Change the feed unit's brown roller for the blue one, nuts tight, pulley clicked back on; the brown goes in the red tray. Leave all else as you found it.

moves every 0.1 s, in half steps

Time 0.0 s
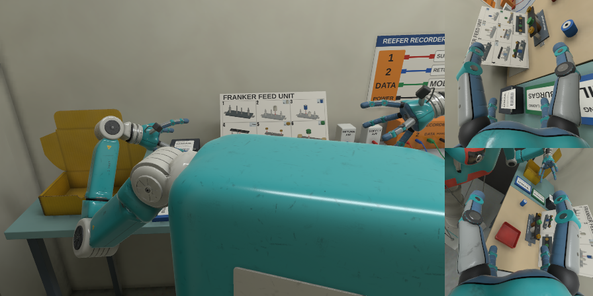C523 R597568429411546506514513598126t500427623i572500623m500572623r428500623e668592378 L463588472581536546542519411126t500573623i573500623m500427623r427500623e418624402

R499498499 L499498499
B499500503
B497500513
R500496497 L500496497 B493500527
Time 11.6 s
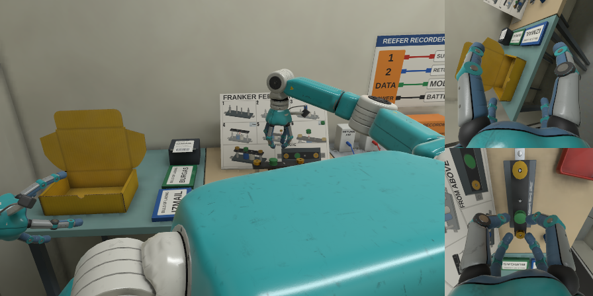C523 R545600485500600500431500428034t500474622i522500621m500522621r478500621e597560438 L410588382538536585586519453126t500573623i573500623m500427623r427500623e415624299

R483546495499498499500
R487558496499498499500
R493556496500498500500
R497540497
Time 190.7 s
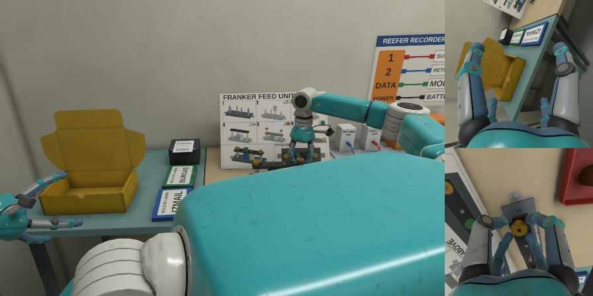C523 R566615485500600500414500449034t500476623i524500623m500524623r477500623e619565436 L410588382538536585586519453126t500573623i573500623m500427623r427500623e415624299

R500496497500390500500
R500496497501388499500
R501496499501388499500
R501498499500388500500
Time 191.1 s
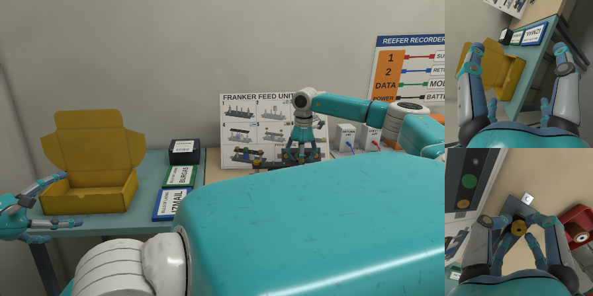C523 R566615485500600500480500402034t500476623i524500623m500524623r477500623e619565436 L410588382538536585586519453126t500573623i573500623m500427623r427500623e415624299

R501498499500390500500
R500498500500390500500
R500496500501388499500
R500496497501388499500
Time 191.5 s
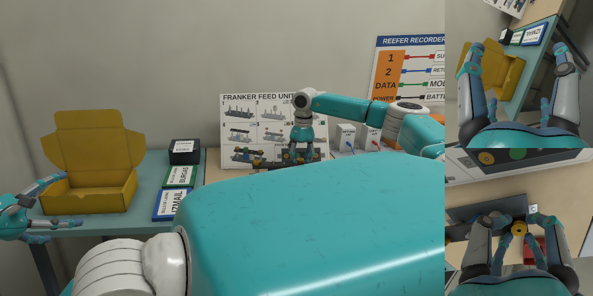C523 R566615485500600500567500426034t500476623i524500623m500524623r477500623e619564436 L410588382538536585586519453126t500573623i573500623m500427623r427500623e415624299

R501498499500388500500
R501498499500388500500
R500498500500390500500
R501496499499390499500
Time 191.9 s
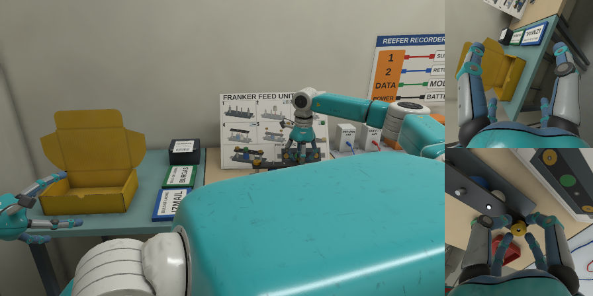C523 R566615485500600500600500500034t500476623i524500623m500524623r477500623e619564436 L410588382538536585586519453126t500573623i573500623m500427623r427500623e415624299

R500496497499388499500
R499498499500388500500
R500498500500388500500
R501498499500390500500
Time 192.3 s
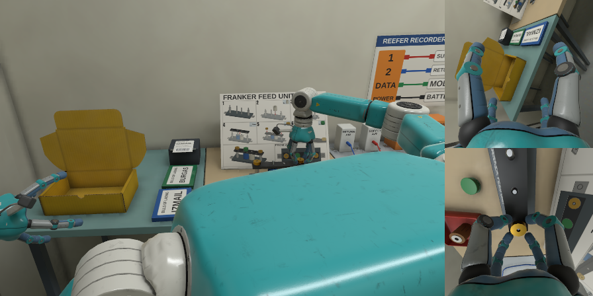C523 R566615485500600499567500574034t500476623i524500623m500524623r477500623e618564436 L410588382538536585586519453126t500573623i573500623m500427623r427500623e415624299

R501496499500390500500
R501496499500388500500
R501496499500388500500
R499498499500388500500t500505500i495500500m500493500r505500500
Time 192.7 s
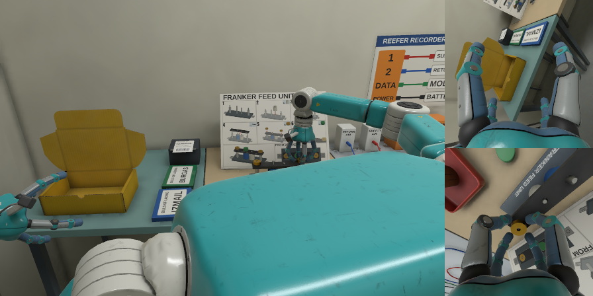C523 R566615485500600499490501600034t500476623i524500623m500524623r477500623e619564436 L410588382538536585586519453126t500573623i573500623m500427623r427500623e415624299

R499498499500388500500m500491500
R500498497500416500500t500505500i494500500m500496500r506500500
R501496499500462500500t500505500i494500500m500495500r506500500
R501498499500518500500t500501499i499500499m500499499r502500499
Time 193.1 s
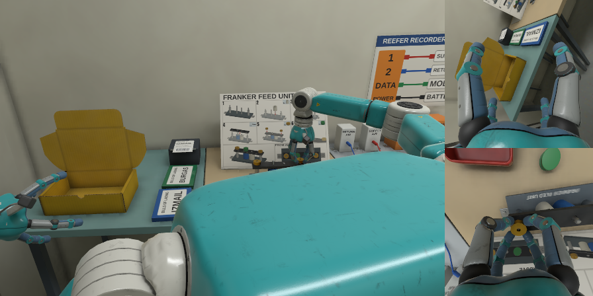C523 R566615485500600499437501578024t500481623i519500624m500519623r481500624e619564436 L410588382538536585586519453126t500573623i573500623m500427623r427500623e415624299

R500498500500570500500t500505497i493500496m500491496r507500496
R500498500500600500500t500508496i488500494m500487494r512500494
R500496497500610500500
R500496497500610500500m500490495
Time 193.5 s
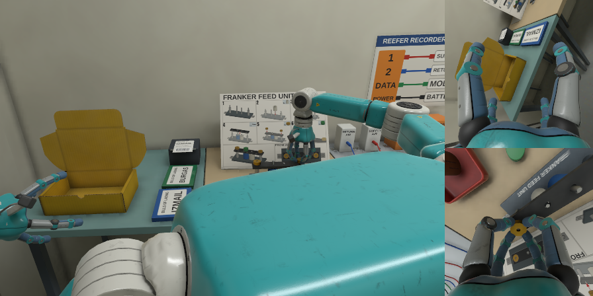C523 R566615485500600499486501599021t500482622i517500622m500516622r483500623e618564436 L410588382538536585586519453126t500573623i573500623m500427623r427500623e415624299

R500496497501610501500
R500496497501610501500
R499496499500610500500m500489495r511500495
R499496499500610500500
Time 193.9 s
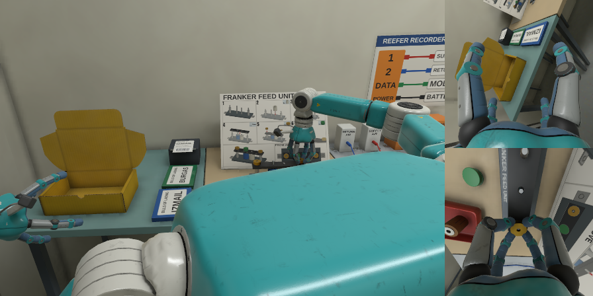C523 R566615485500600499571500570020t500482622i517500622m500516622r483500623e619564436 L410588382538536585586519453126t500573623i573500623m500427623r427500623e415624299

R499496499500612500500
R499496499501612501500t500508496i488500494m500487494r512500494
R499496499501610501500t500509495i486500493m500485493r514500493
R499496499501610501500t500510495m500485492r515500492
